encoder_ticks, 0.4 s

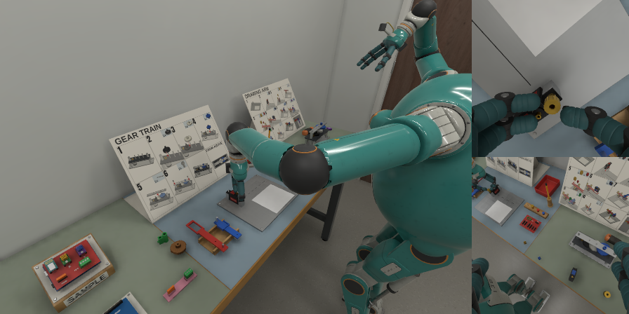R joints 66 91 13 136 -56 90 -48, 287 -199 407, 45 44 -78, 61 -79 -9, 126, tips 0 -75 146, 12 74 147, -12 74 147. L joints 59 82 -53 98 -92 81 168, 451 406 52, -1 -1 -100, -75 67 0, 19, tips 0 18 129, 12 -17 131, -12 -19 132. Torso joints 467. Base. Camera 30 897 589, 57 -64 -51, -76 -65 -2
2795,3087,2191,3599,1407,3071,1502,126,0,-75,146,12,74,147,-12,74,147,2719,2984,1443,3165,1005,2967,3959,19,0,18,129,12,-17,131,-12,-19,132,467,0,0,2048

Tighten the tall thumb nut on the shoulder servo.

2797,3088,2189,3599,1407,3070,1502,126,0,-75,146,12,74,147,-12,74,147,2718,2984,1443,3164,1004,2966,3943,10,0,13,129,12,-10,130,-12,-18,130,467,0,0,2048
